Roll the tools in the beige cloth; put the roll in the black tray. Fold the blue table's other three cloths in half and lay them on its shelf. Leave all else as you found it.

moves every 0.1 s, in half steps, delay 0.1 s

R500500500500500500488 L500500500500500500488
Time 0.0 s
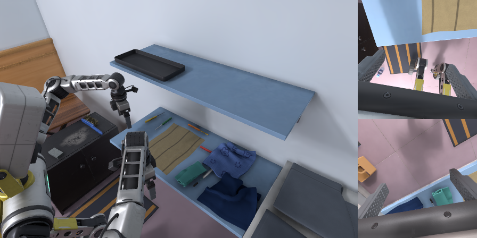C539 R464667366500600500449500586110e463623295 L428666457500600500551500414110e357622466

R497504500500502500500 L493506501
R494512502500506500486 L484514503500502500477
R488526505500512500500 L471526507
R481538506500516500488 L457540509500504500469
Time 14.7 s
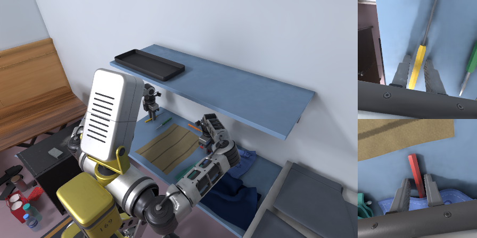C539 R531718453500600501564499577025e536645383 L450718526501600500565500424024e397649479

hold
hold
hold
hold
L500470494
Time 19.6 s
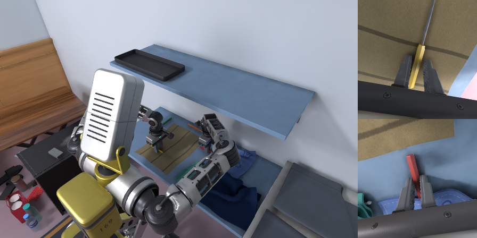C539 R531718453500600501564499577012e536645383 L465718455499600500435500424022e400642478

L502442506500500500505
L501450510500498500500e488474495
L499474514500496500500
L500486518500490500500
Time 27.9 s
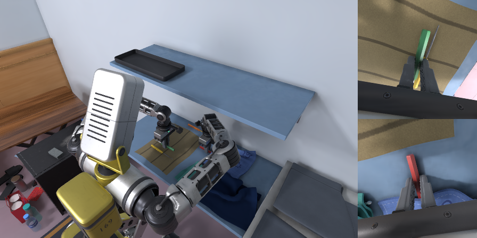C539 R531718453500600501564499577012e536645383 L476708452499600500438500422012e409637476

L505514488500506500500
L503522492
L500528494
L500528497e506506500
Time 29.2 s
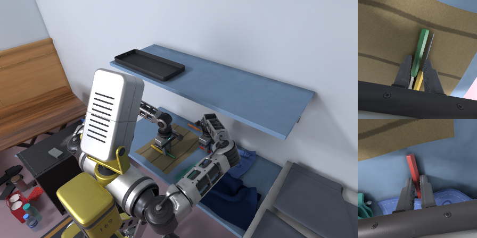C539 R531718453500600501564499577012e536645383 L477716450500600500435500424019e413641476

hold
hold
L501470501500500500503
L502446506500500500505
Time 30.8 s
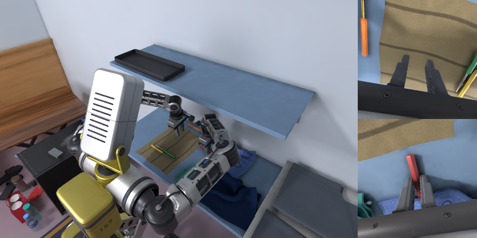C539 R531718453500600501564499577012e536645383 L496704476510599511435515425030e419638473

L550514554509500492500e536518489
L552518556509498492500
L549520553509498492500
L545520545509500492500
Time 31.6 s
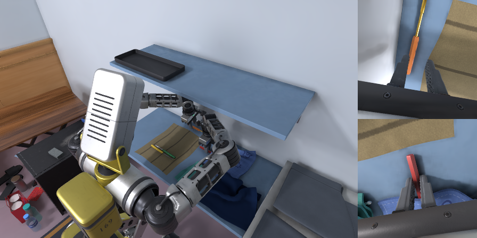C539 R531718453500600501564499577012e536645383 L515710496518596522438529427030e435647468

hold
hold
hold
L504502502
L505504503
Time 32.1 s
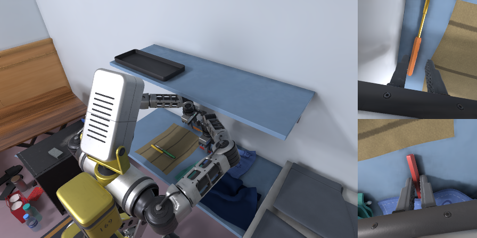C539 R531718453500600501564499577012e536645383 L515710497519596523438529427030e435648468

L507506505
L507508505
L507508505
L507506505500500500497
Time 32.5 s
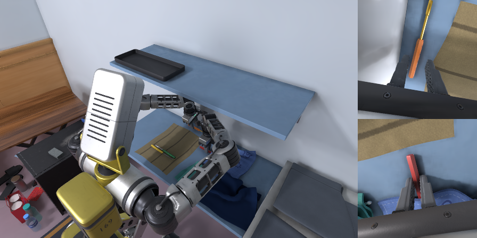C539 R531718453500600501564499577012e536645383 L516711498519596522438529427030e437649467

L507508505
L505508503
L507508505
L507508505
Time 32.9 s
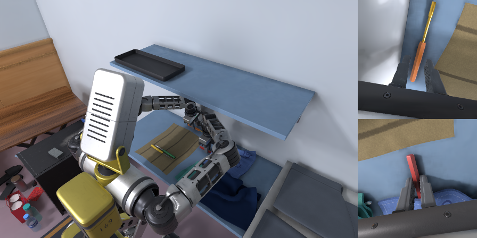C539 R531718453500600501564499577012e536645383 L518713499519596522438529427027e439651466

L504510502
L503510503
L500512503
L501512501500500500496
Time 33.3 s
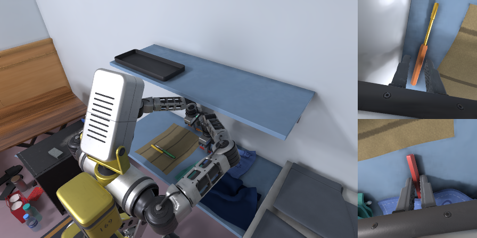C539 R531718453500600501564499577012e536645383 L519715499519596522438529427027e441653465

L501508501
L500506500500500500495
L500506500
L500506500
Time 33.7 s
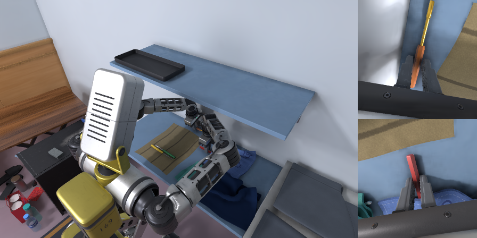C539 R531718453500600501564499577012e536645383 L519717500519596522438529427018e441654464

hold
hold
L500502500500500500483
hold
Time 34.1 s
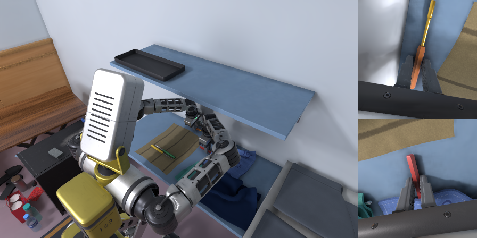C539 R531718453500600501564499577012e536645383 L519717500519596522438529427018e441654464

hold
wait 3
L497494497
L492484494
L488478492e482474510
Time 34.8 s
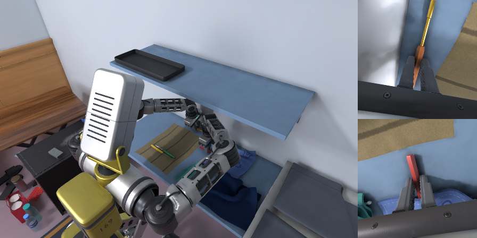C539 R531718453500600501564499577012e536645383 L519717499519596522438529427012e441654465

L485478489
L478482482499500501500
L472486477497500503500
L465490472494502505500
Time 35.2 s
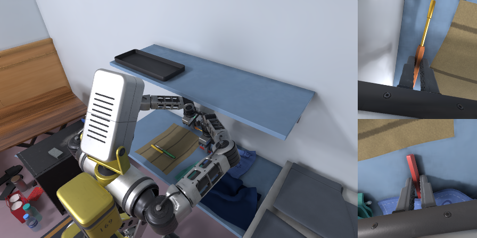C539 R531718453500600501564499577012e536645383 L515713496519596522438529427012e436649468

L457492466493502507500
L453490462491500505500
L449492460491500508500
L449496460491500508500e462480512
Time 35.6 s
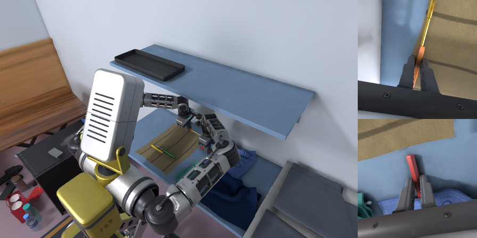C539 R531718453500600501564499577012e536645383 L506710489515597518437523426012e427645472

L449496460491500508500
L450498461491500508500
L453500462491500508500
L450500461493500507500
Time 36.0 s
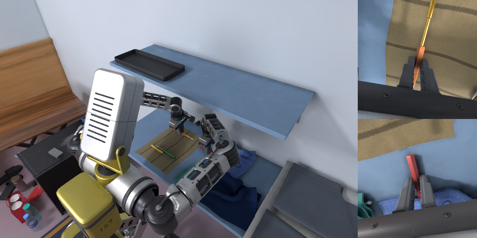C539 R531718453500600501564499577012e536645383 L495710480510599512435515425012e418642474

L449500460493500507500
L447502458493500507500e467490505
L447502458491500508500
L447504461493500507500
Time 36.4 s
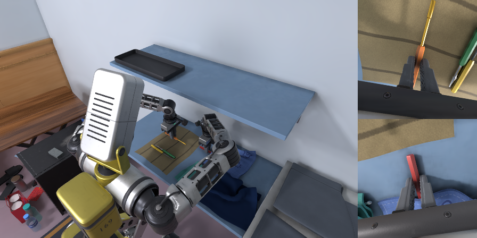C539 R531718453500600501564499577012e536645383 L483710471505600506435508425012e410640476

L453504464494500505500
L462504469494500505500
L470506475496500504500
L478512484
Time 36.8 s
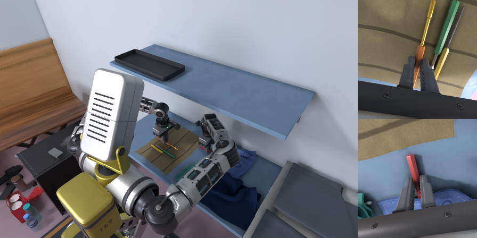C539 R531718453500600501564499577012e536645383 L473710463501600501435502424012e404640477

L485518489
L491522492
L495522494e503502500
hold
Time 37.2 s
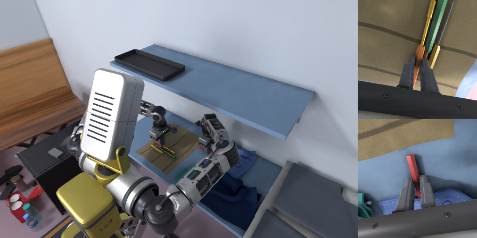C539 R531718453500600501564499577012e536645383 L469714461500600501435500424012e401642477

L500504500
hold
hold
L500498500500500500510
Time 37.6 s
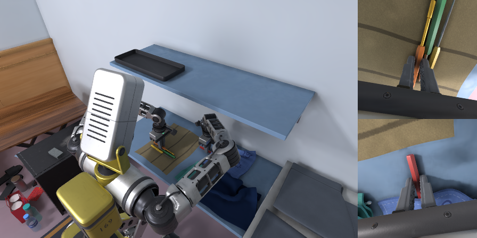C539 R531718453500600501564499577012e536645383 L469716460500600500435500424012e402641477

L500498500500500500507
hold
hold
hold
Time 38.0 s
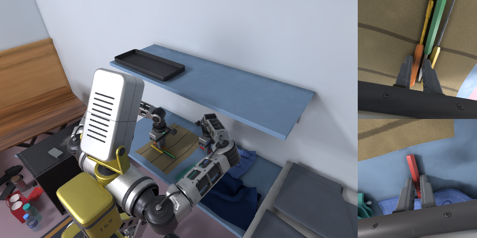C539 R531718453500600501564499577012e536645383 L469716460500600500435500424019e402641477

hold
R499500501 L500474503500500500503
R496500504 L498448504500500500506
R491498505 L494450508500498500500
R488498508 L487466512499496501503
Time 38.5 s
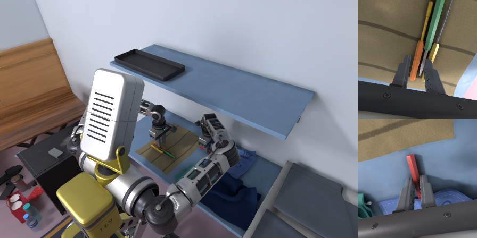C539 R531718453500600501564499577012e536645383 L469710461500600501435501424025e400639477

R487496509 L476476524499490501500
R487498509 L464480535500484500503
R487498512 L452484542500480500500
R485498513 L448486546500476500503e441498494
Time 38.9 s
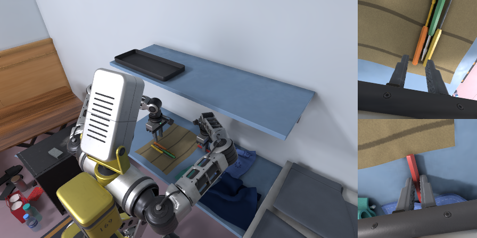C539 R528718455500600501564499577012e534645385 L464704466500600500441500420031e393638477

R481496514 L445488549500474500500
R479496516 L445490549500474500500
R479496519 L448492546500474503500
R476498518 L451492541500474503503
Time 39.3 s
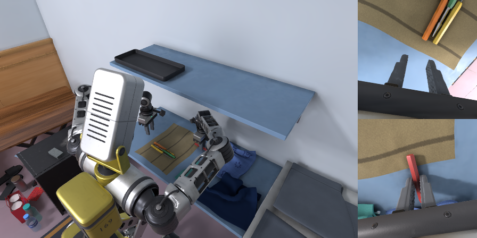C539 R524717458500600501564499577012e531645388 L451701476501600500457500410034e379639475

R476498518 L448492538500472500500
R476496518 L445494538500470500500
R479496519 L444494536500468500500
R481498517 L443494532501468501500
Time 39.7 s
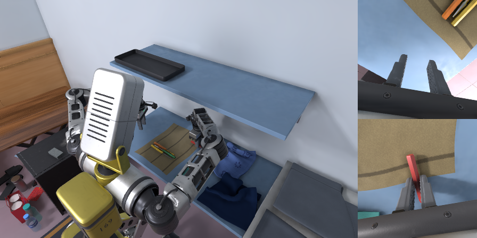C539 R519716462500600501564500577012e527646392 L440699485500600499478499403037e369642472

R481498514 L444494528501470501500e459508480
R485496513 L452494524500472500503e466508482
R490498509 L465496518500478500500e475508487
R494498505 L477498510500486500500
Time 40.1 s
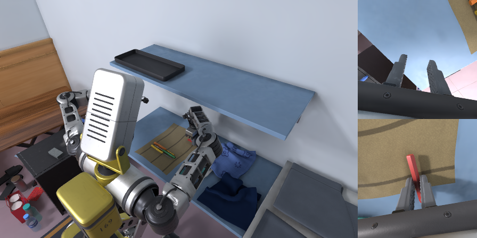C539 R515716466500600501564499577012e522647395 L428698492500600500501500400040e360644468

R497500503 L490500504
hold
L500500500
hold
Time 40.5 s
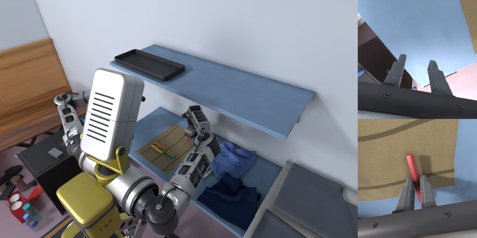C539 R514716466500600501564499577012e521647395 L425698493500600500507500400040e357645467

R497498500
R487492501
R471484504
R450474504500502500500
R435470502
